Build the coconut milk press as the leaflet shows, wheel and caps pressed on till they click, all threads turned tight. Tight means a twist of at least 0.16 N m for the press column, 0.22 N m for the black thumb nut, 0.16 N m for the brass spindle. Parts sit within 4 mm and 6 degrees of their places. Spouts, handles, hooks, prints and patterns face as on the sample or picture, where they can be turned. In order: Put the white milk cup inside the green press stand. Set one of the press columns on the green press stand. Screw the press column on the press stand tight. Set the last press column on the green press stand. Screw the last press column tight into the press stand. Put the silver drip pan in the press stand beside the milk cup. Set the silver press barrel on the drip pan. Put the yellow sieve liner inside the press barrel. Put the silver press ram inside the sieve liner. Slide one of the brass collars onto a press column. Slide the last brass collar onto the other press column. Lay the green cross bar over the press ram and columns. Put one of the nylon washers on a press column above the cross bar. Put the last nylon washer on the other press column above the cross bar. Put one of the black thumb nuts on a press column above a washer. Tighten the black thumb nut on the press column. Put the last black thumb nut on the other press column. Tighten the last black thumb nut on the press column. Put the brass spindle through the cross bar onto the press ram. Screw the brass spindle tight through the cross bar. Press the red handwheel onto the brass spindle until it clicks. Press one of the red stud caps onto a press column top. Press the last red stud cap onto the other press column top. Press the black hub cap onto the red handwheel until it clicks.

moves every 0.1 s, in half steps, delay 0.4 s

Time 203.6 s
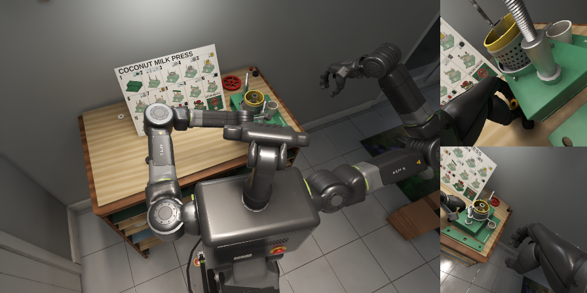C556 R596663423500600500463500593028t515525624i524568625m507568625r490540566l478540559e653659357 L521735432500600500522500403015t515469624i524440626m506438625r490460561l479460555e450670389

L484406530e493448491
L488408523r500499499l500499499e500454493
L496414511e502460492
L507424500500504500500e510464495
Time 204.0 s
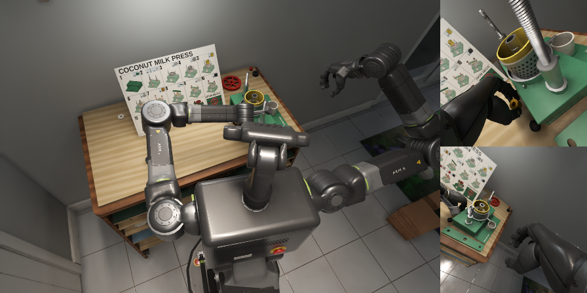C556 R596663423500600500463500593028t515525624i524568625m507568625r490540566l478540559e653659357 L520723435500600500522500402015t515469625i524440626m506438625r490459558l479460553e449663388

L522428495500512500500r499499499l500499499e513464494
L539428489500526500500e521468496
L556426485501538498500e524468496
L566422484501544498500e530472497
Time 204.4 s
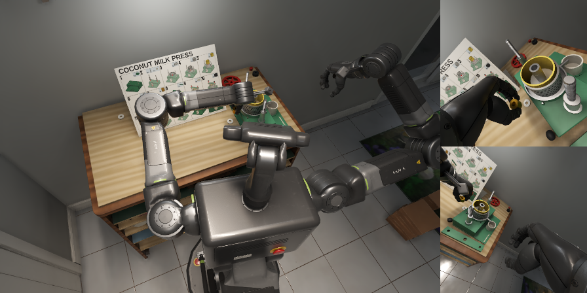C556 R596664423500600499463500593028t515525624i524568625m507568625r490540566l478540559e653659357 L518704439500600500522500402015t515469625i524440626m506438625r490458557l478459551e449654387

L570426481500544500500e534476497
L565440481500538500500e539484500
L560454482501532498500e540474496
L545480487499520497500e528472491
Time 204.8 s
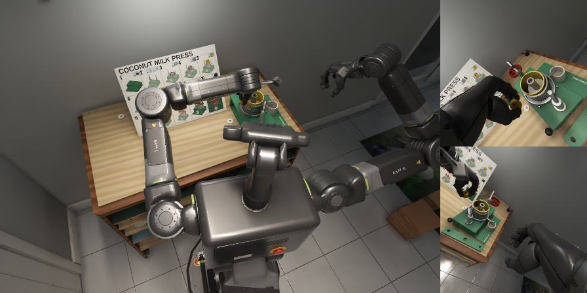C556 R596664423500600499463500593028t515525624i524568625m507568625r490540566l478540559e653659357 L526691437500600500505500400015t515469625i524440626m506438625r490457556l478458551e452648386

L530500492501510498500e526474492
L514516497e513484494
L502520497500500500500e505496499
L497512498e503498499
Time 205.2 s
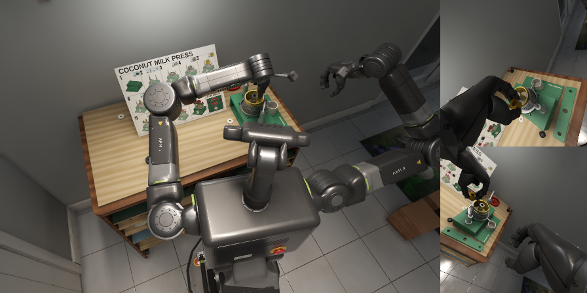C556 R596664423500600500463500593028t515525624i524568625m507568625r490540566l478540559e653659357 L541678433500600500476500403015t515469625i524440626m506438625r490457556l478458551e460643385

L497502498
hold
hold
hold
